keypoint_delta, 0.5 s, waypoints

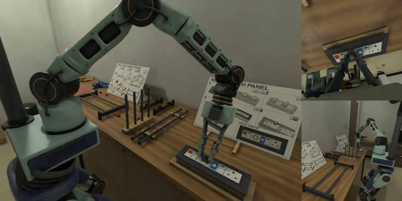R 205 364 423, -22 94 -25, 74 0 -67, 24. Base. Camera 445, 0 36 93, 100 -1 0

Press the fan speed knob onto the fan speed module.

R500498499488501512511501491 B500500500
